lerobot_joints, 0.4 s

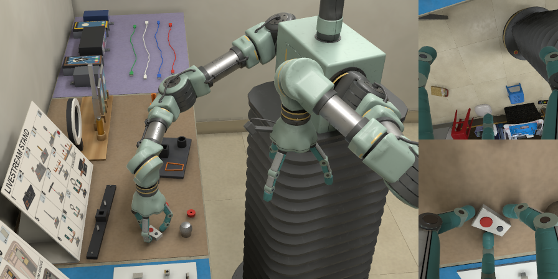R joints 71 0 -90 59 -135 96 90, 552 34 817, 0 0 -100, -52 86 0, 45, tips 0 -29 147, 27 16 147, -26 15 147. L joints 120 72 -82 127 -119 149 -89, 303 350 1189, 0 0 -100, 0 -100 0, 142, tips 0 82 147, 71 -41 147, -71 -41 147. Torso joints 406. Base. Camera 783 1169 1959, -28 -76 -59, -94 35 -1
{"right_j1.pos": 71.1, "right_j2.pos": 0.4, "right_j3.pos": -90.0, "right_j4.pos": 58.8, "right_j5.pos": -135.4, "right_j6.pos": 95.8, "right_j7.pos": 89.7, "right_grip.pos": 31, "right_thumb_x.pos": 0.0, "right_thumb_y.pos": -29.3, "right_thumb_z.pos": 146.6, "right_index_x.pos": 27.5, "right_index_y.pos": 15.6, "right_index_z.pos": 146.9, "right_middle_x.pos": -25.9, "right_middle_y.pos": 14.9, "right_middle_z.pos": 146.8, "left_j1.pos": 120.3, "left_j2.pos": 72.4, "left_j3.pos": -81.6, "left_j4.pos": 126.8, "left_j5.pos": -119.1, "left_j6.pos": 148.5, "left_j7.pos": -88.9, "left_grip.pos": 100, "left_thumb_x.pos": 0.0, "left_thumb_y.pos": 82.0, "left_thumb_z.pos": 146.6, "left_index_x.pos": 71.1, "left_index_y.pos": -41.0, "left_index_z.pos": 146.5, "left_middle_x.pos": -71.1, "left_middle_y.pos": -41.0, "left_middle_z.pos": 146.5, "t1.pos": 405.7, "forward.pos": 0.0, "left.pos": 0.0, "turn_left.pos": 0.0}

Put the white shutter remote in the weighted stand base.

{"right_j1.pos": 71.0, "right_j2.pos": 0.4, "right_j3.pos": -90.1, "right_j4.pos": 58.9, "right_j5.pos": -135.6, "right_j6.pos": 95.6, "right_j7.pos": 89.9, "right_grip.pos": 10, "right_thumb_x.pos": 0.0, "right_thumb_y.pos": -15.7, "right_thumb_z.pos": 141.7, "right_index_x.pos": 7.7, "right_index_y.pos": 4.1, "right_index_z.pos": 139.7, "right_middle_x.pos": -8.2, "right_middle_y.pos": 4.9, "right_middle_z.pos": 139.6, "left_j1.pos": 120.3, "left_j2.pos": 72.4, "left_j3.pos": -81.6, "left_j4.pos": 126.8, "left_j5.pos": -119.1, "left_j6.pos": 148.6, "left_j7.pos": -88.9, "left_grip.pos": 100, "left_thumb_x.pos": 0.0, "left_thumb_y.pos": 82.0, "left_thumb_z.pos": 146.6, "left_index_x.pos": 71.1, "left_index_y.pos": -41.0, "left_index_z.pos": 146.5, "left_middle_x.pos": -71.1, "left_middle_y.pos": -41.0, "left_middle_z.pos": 146.5, "t1.pos": 405.7, "forward.pos": 0.1, "left.pos": 0.1, "turn_left.pos": 0.0}
